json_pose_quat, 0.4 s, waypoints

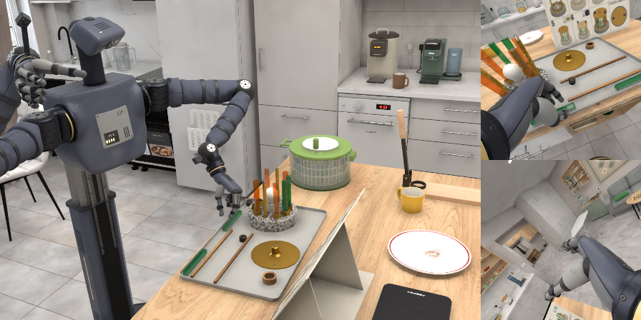R 517 -381 647, 95 29 -13, 30 -95 5, 96, tips 15 -12 123, 21 106 124, 4 106 125, -13 107 122, -28 104 102. L 431 159 56, 9 -40 -91, -97 -22 0, 7, tips 15 -32 124, 15 -65 126, 6 -44 74, -10 -40 66, -21 -39 60. Camera 1409 -892 866, -60 70 -40, 77 63 -6
{"right": {"position": [0.517, -0.381, 0.647], "rotation": [0.083, -0.741, -0.130, -0.654], "gripper": 0.096, "thumb": [0.015, -0.012, 0.123], "index": [0.021, 0.106, 0.124], "middle": [0.004, 0.106, 0.125], "ring": [-0.013, 0.107, 0.122], "little": [-0.028, 0.104, 0.102]}, "left": {"position": [0.431, 0.159, 0.056], "rotation": [0.130, 0.765, -0.610, 0.162], "gripper": 0.007, "thumb": [0.015, -0.032, 0.124], "index": [0.015, -0.065, 0.126], "middle": [0.006, -0.044, 0.074], "ring": [-0.010, -0.040, 0.066], "little": [-0.021, -0.039, 0.060]}}

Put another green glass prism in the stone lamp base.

{"left": {"position": [0.435, 0.153, 0.049], "rotation": [0.130, 0.765, -0.609, 0.162], "gripper": 0.005, "thumb": [0.015, -0.035, 0.124], "index": [0.016, -0.060, 0.126]}}
